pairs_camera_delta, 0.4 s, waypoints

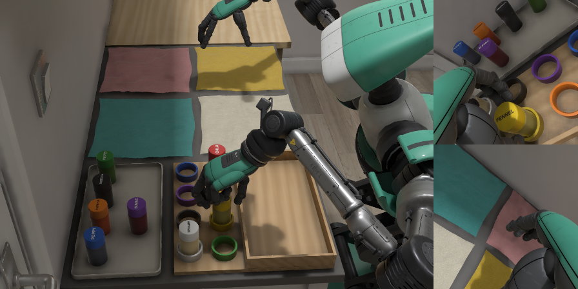R 24 -266 1450, -1 78 63, -100 3 -6, 96, tips 15 -12 123, 21 106 124, 4 106 125, -13 107 122, -28 104 102. L 11 110 1113, -1 78 63, 100 -3 6, 47, tips 15 -16 124, 24 -78 125, 6 -78 125, -10 -40 66, -22 -39 59. Base. Camera 863, 1 -78 -63

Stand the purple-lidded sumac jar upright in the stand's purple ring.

L: position x=-2 y=-28 z=-23 grip=+1 thumb thumb_x=+0 thumb_y=+0 thumb_z=+0 index index_x=+0 index_y=+0 index_z=+0 middle middle_x=+0 middle_y=+0 middle_z=+0 ring ring_x=+0 ring_y=+0 ring_z=+0 little little_x=+1 little_y=+0 little_z=+0 | base forward=+0 left=+0 turn_left=+0.0
